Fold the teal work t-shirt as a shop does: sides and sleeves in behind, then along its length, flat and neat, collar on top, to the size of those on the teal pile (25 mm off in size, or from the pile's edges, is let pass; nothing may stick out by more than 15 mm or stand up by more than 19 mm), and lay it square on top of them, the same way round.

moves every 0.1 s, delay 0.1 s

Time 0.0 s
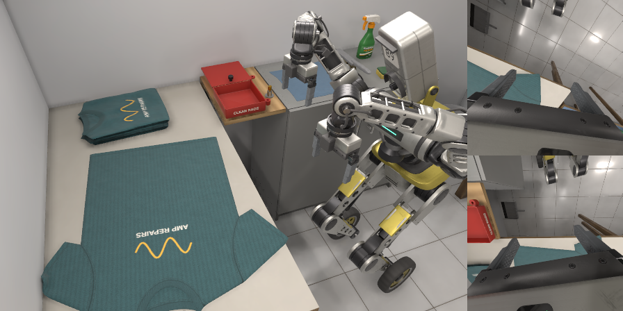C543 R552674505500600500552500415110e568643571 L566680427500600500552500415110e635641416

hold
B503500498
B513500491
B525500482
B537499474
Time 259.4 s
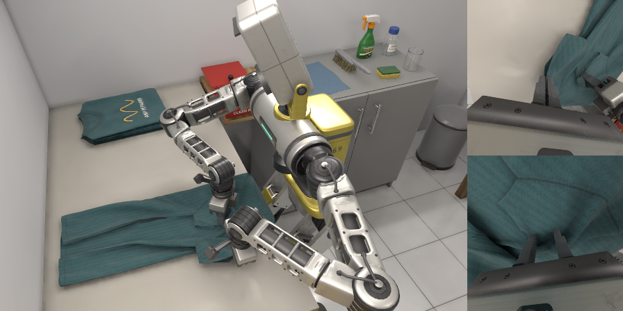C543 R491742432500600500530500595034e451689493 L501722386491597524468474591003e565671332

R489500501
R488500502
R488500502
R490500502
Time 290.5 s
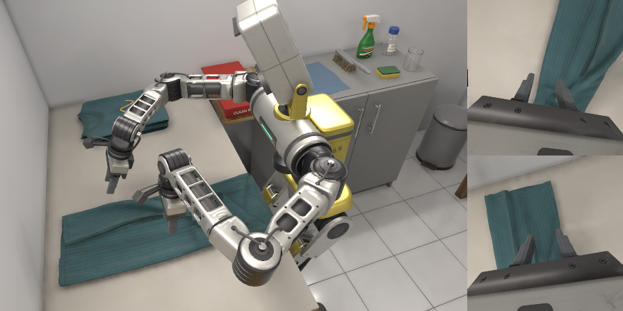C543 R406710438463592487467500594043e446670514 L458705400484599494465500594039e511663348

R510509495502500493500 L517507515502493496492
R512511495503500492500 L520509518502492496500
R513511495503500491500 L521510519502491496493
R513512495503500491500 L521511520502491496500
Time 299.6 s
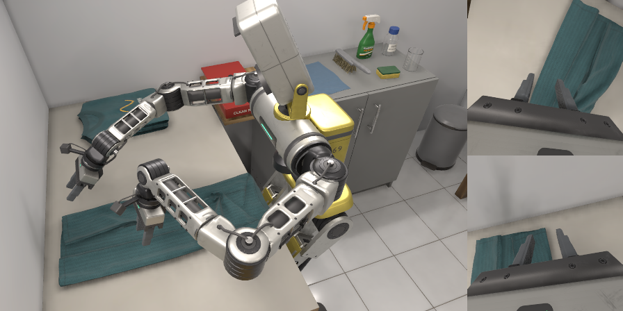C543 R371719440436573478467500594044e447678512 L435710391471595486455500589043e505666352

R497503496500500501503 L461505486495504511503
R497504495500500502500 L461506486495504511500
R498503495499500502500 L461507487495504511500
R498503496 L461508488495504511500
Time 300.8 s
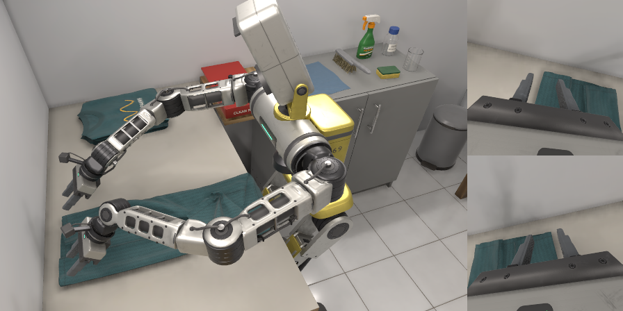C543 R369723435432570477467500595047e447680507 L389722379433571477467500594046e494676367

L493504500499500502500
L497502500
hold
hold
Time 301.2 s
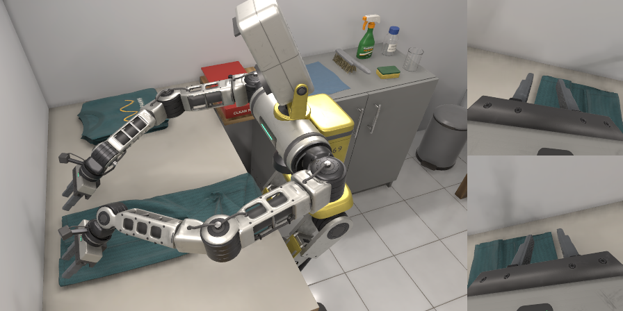C543 R369723435432570477467500594047e447680507 L387723378432569476467501594046e493677369

hold
R503499500
R507498502500500499496
R512496504501500498500
R518494505501500497495
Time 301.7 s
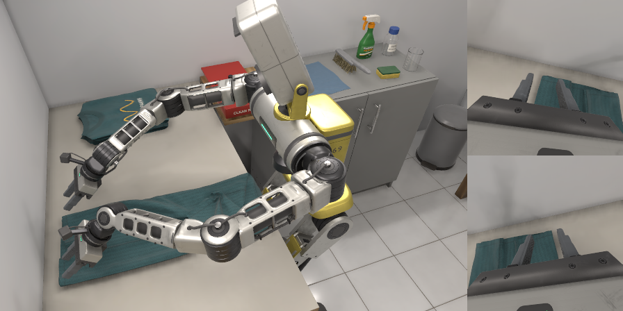C543 R371722435433571477467500594043e447680509 L388723378432569476467500594046e493677369

R526492506502500495500e499490516
R533491508502500493495
R539491508503500492500
R543491508503500491496
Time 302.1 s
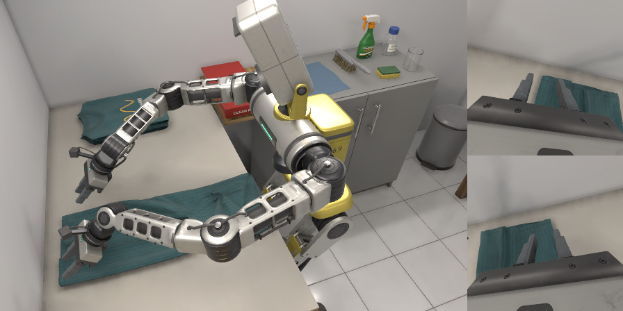C543 R383718438439576479467500594033e447676516 L388723378432569476467500594046e493677369

R545491508503500491500
R546492508504500491495
R547493507504500490500
R547495507503500490496
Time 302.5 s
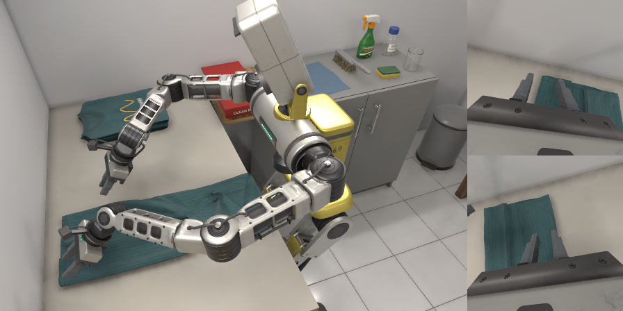C543 R403715441449584482467500594024e447674522 L388723378432569476467500594046e493677369

R547496507503500491500
R547496506504500491496
R547497506504500490500
R547498505503500490497e500496498
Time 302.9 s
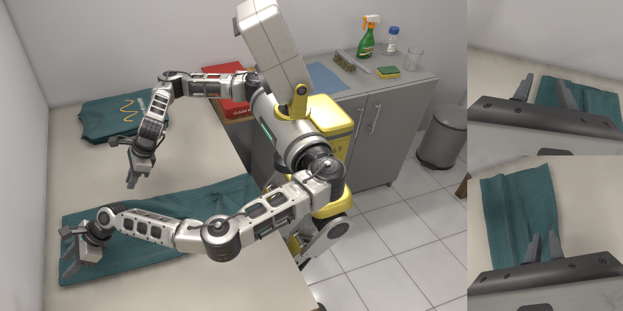C543 R424712444461591487467500594016e447672523 L388723378432569476467500594046e493677369

R547500505503500491500e499496496
R548502505503500491496
R547503505504500490500
R547502504504500491500
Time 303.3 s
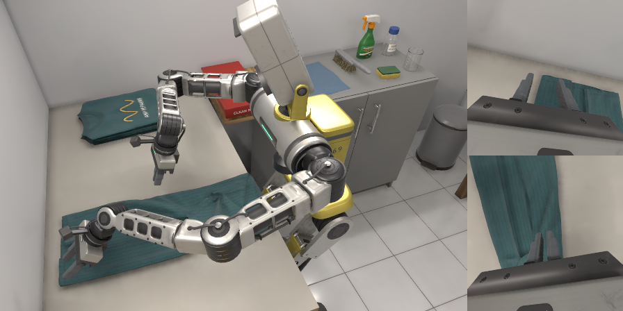C543 R445713446474596491467500594009e447672521 L388723378432570476467500594046e493677369

R547506503503500491500
R547508503503500491500e499495488
R546511503503500491500e499494488
R545514503503500492491e499502486
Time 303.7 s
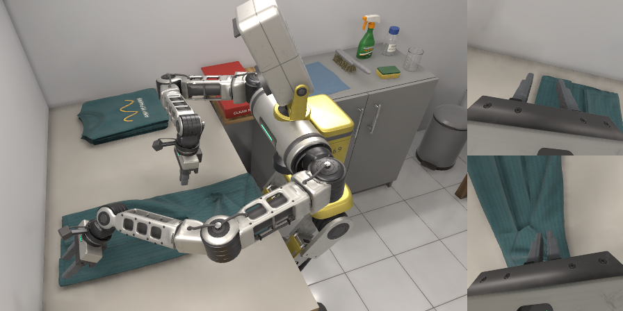C543 R466715448486599496467500594009e446671516 L387723378432569476467500594046e493677369

R542519503503500492500
R538523501502500493500
R532526501502500495500 L498501499
R523528500501500496500 L497504499
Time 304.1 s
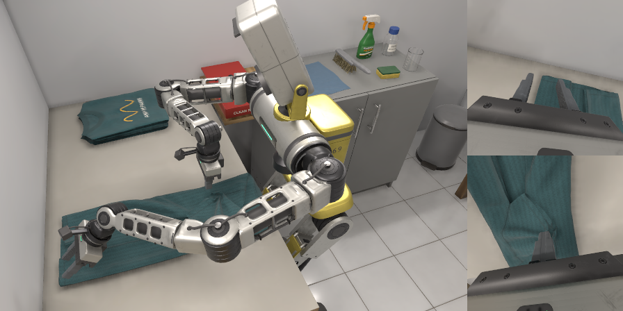C543 R484724449497600499467500594000e446678509 L387723378432569476467500594046e493677369

R514527500 L495508498500500501500
R507522500 L492512497500500501497
R502515500 L490517496500500501500
R500509500 L490521497499500502500
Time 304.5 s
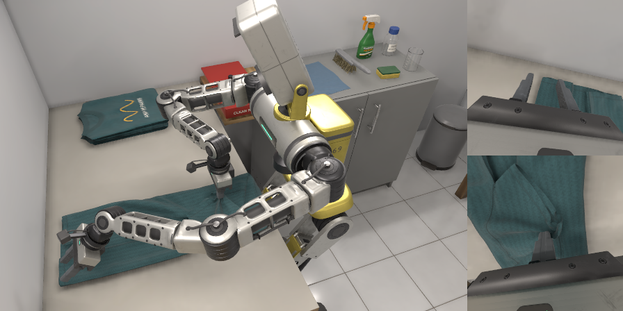C543 R489735449500600500467500594000e448684508 L385727377431569476467500594043e491680373

R498505503 L492523497
R497503507 L493523497500500501500
R497503512 L496521498500500501500
R496502514 L498517500
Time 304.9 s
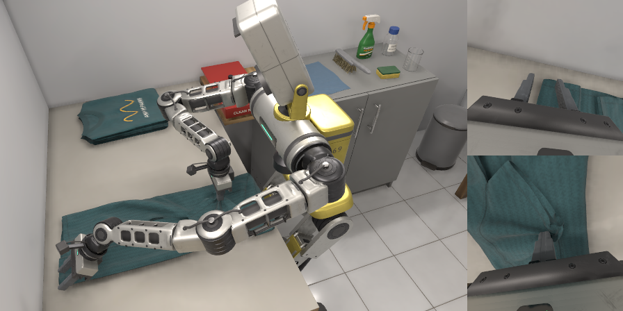C543 R488737451500600500467500594000e448685511 L381737376430567476467500594043e489686380

R496502515 L499511500
R496503516 L499506500500500500490
R496503516 L499503501
R495502515 L499502503500500500482
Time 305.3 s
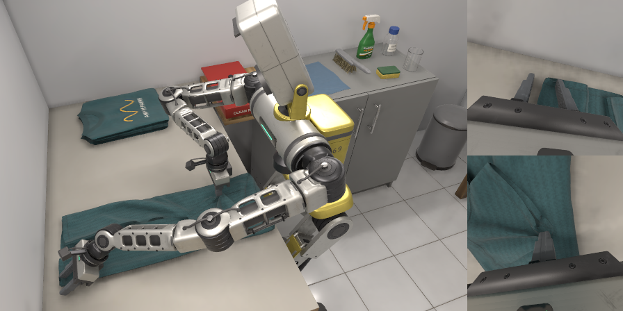C543 R487739458500600500467500594000e448685520 L380741376430567476467500594033e489687383

R495501515 L499502504
R496498514 L499502505500500500490
R496490512 L499502506
R495482509 L498502505500500499493
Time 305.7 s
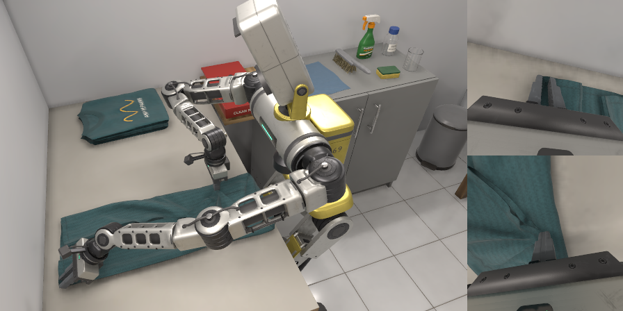C543 R485738464500600499467500594000e449683528 L380741378429566476467500594013e488688384

R492474505 L498502506500500499493
R489469502 L498502507
R486471499 L499502505
R485478498
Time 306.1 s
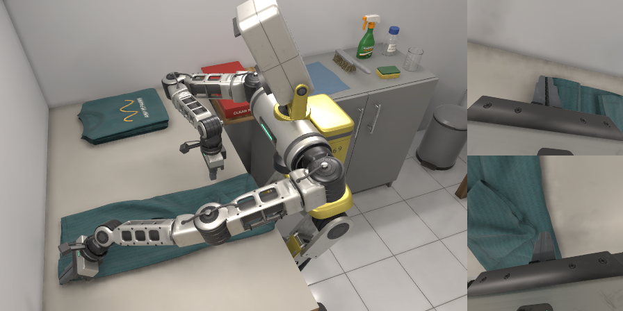C543 R481726466500600499467500594000e449675531 L379741380430567476467500594003e487688388

R490488498
R497496499
hold
hold
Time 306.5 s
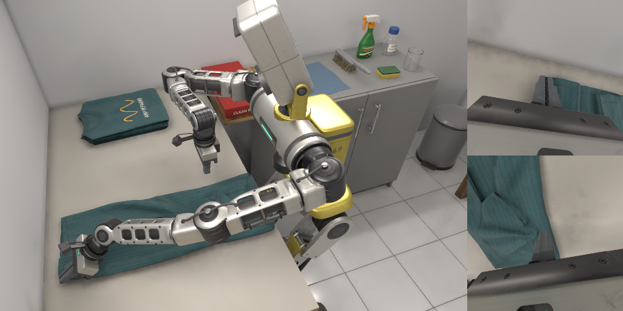C543 R478721465500600500467500594000e449674531 L379741380430567476467500594003e487688388

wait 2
R497499500
R495498500500500500510e501495501
R490496499500500501506
R486494498499500503505
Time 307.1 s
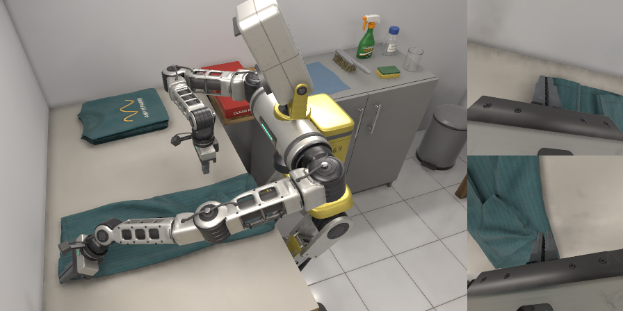C543 R475720465499600500467500594002e449672532 L379741380430567476467500594003e487687388

R480492497499500504500
R475491496499500504504
R469491495498500505500
R464490493497500507504
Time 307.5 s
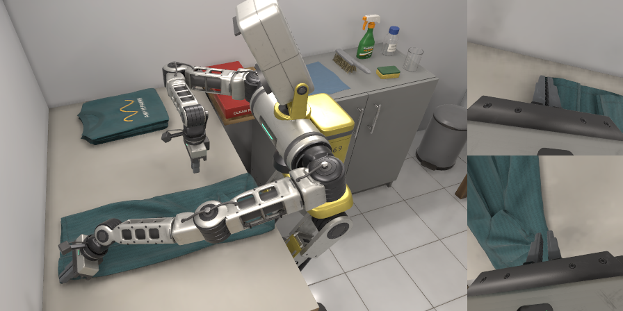C543 R465717464493600498467500594011e450670534 L379741380430567476467500594003e487687388

R460490491497500509500
R457491490497500509505
R455493490497500509500
R454494489496500510504
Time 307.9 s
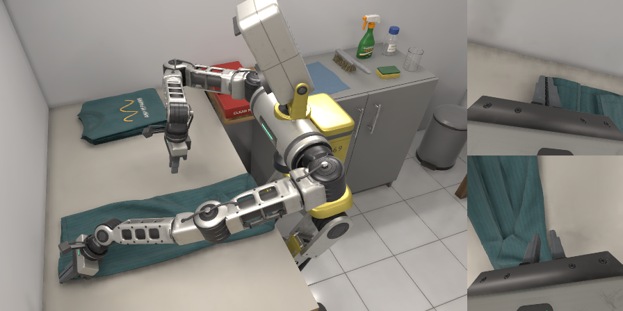C543 R446713460480598493467500594020e450668535 L379741380430567476467500594003e487687388

R455496488496500510500e499498497
R455498487496500510504e498498495
R455499487496500511500e498500493
R455500487496500511504e497501492
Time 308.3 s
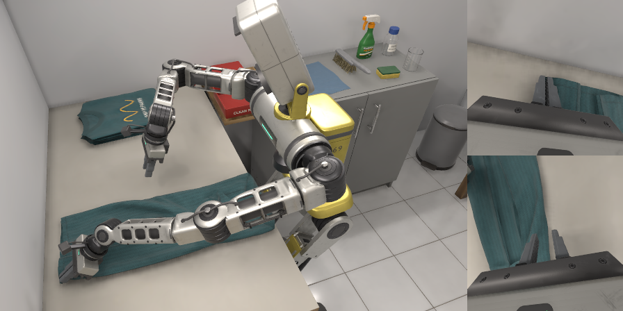C543 R426711455465593488467500594028e449668533 L379741380430567476467500594003e487687388

R455502486496500510500
R455504485496500510503
R456506485497500510500
R457508486497500510504
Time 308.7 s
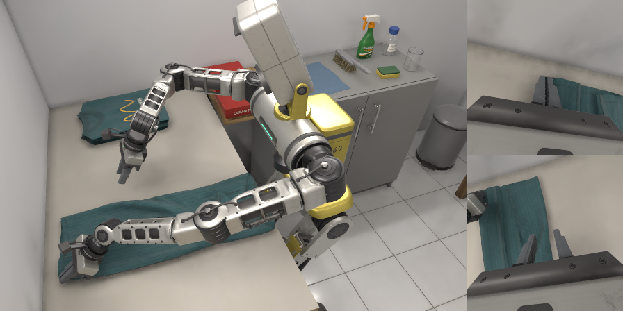C543 R406713449452586484467500594035e448670528 L379741380430567476467500594003e487687388

R457510485496500510500
R457511485496500510500
R458514485496500509500
R459517485496500508504
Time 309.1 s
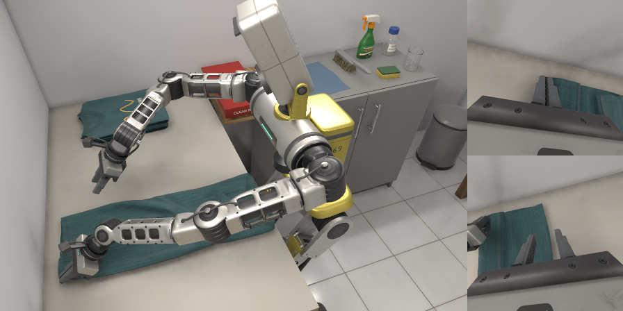C543 R387717443440577480467500595039e447674521 L379741380430567476467500594003e487687388

R460521485497500508500
R463524485497500508500
R469527487498499506500
R474528490498499504500
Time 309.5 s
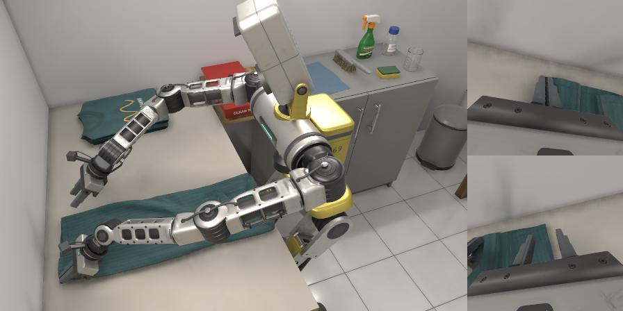C543 R370727437432570477467499594043e447681510 L379741380430567476467500594003e487687388

R481527492498500503500
R488526494499500502500
R493523495499500501500
R496518497
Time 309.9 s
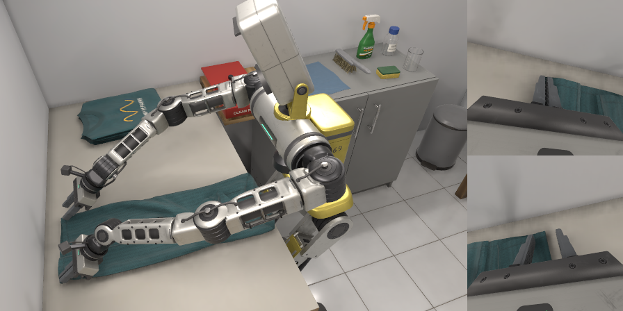C543 R364738435430567476467500594043e449687501 L379741380430567476467500594003e487687388

R498512499
R499507499500500500491
R501504498
R501502497500500500489
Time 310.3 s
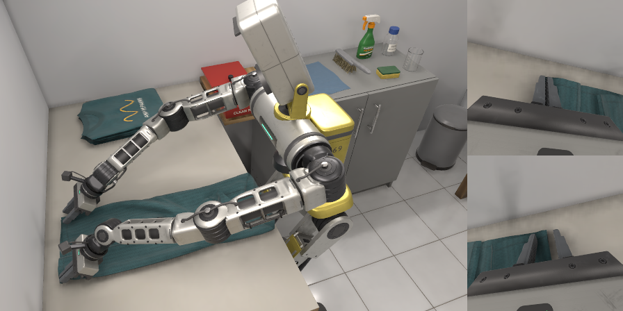C543 R363741434430567476467500594033e450688499 L379741380430567476467500594003e487687388

R501502496
R502502495500500500490
R503502493
R502502494500500500494
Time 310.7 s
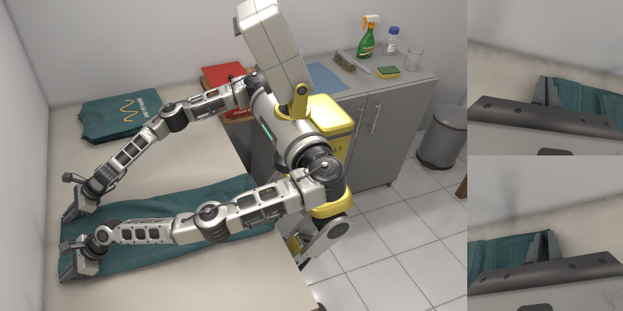C543 R364741432430567475467500594013e450689498 L379741380430567476467500594003e487687388

R502502494500500500494
R502502494500500500495
R502502495
hold
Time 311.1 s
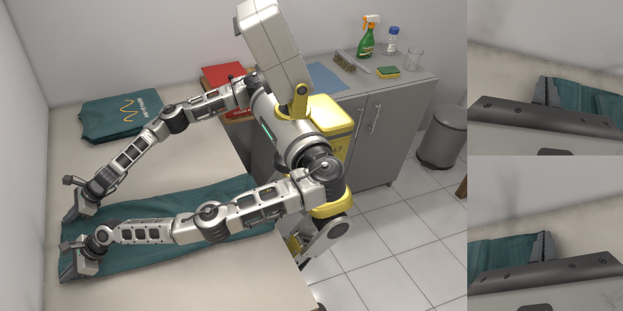C543 R365741430429566475467500594002e450689496 L379741380430567476467500594003e487687388

hold
hold
R500499499500498499500 L500499501500502500500
R500496499500496500500 L500496501500504500500
R500490499500492501500 L500490499500507501495
